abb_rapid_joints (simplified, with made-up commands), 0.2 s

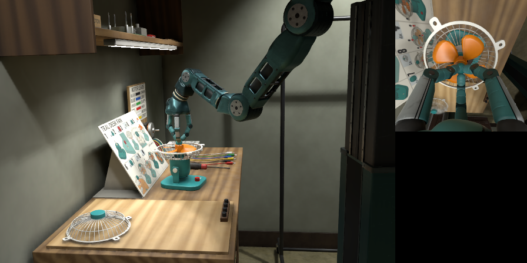R joints 46 34 83 8 -78 169, 463 -376 189, 0 1 -100, -83 56 0, 9, tips 0 -12 152, 11 6 152, -12 7 152. Torso joints 817. Base. Camera 383 1102 495, 1 -98 -19, -100 0 -3
MoveAbsJ [46.1,34.4,82.9,8.1,-78.3,169.3], v10, fine, tool0;
g_MoveTo 9.4;
Set_thumb [0.0,-12.4,152.2];
Set_index [11.0,6.4,151.7];
Set_middle [-11.9,6.9,152.5];
Set_torso [817.4];
Set_base [0.0,0.0,0.0];

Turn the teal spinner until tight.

MoveAbsJ [46.0,34.2,82.2,7.7,-77.2,169.5], v20, fine, tool0;
g_MoveTo 8.5;
Set_thumb [0.0,-12.1,152.8];
Set_index [11.0,6.3,152.7];
Set_middle [-10.8,5.8,152.4];
Set_base [0.1,0.0,0.0];
